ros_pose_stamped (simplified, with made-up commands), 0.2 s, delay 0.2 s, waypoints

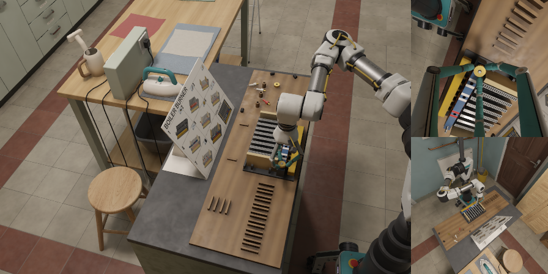R 456 -145 88, 0 0 -100, 99 -16 0, 28, tips 0 -20 199, 17 10 199, -18 10 199. Base. Camera 486 730 1202, 19 -64 -74, -98 -20 -7
pose: {position: {x: 0.4561, y: -0.1451, z: 0.0877}, orientation: {x: -0.763, y: -0.646, z: 0.000, w: 0.001}}
gripper: {position: 0.0277}
thumb: {thumb_x: 0.0000, thumb_y: -0.0204, thumb_z: 0.1986}
index: {index_x: 0.0171, index_y: 0.0100, index_z: 0.1989}
middle: {middle_x: -0.0179, middle_y: 0.0101, middle_z: 0.1989}
base: {forward: 0.0000, left: 0.0000, turn_left: 0.000}

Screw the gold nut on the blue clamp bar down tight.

pose: {position: {x: 0.4561, y: -0.1452, z: 0.0828}, orientation: {x: -0.763, y: -0.646, z: -0.001, w: 0.001}}
gripper: {position: 0.0329}
thumb: {thumb_x: 0.0000, thumb_y: -0.0226, thumb_z: 0.1991}
index: {index_x: 0.0199, index_y: 0.0113, index_z: 0.1992}
middle: {middle_x: -0.0198, middle_y: 0.0114, middle_z: 0.1992}
base: {forward: -0.0001, left: 0.0001, turn_left: 0.000}
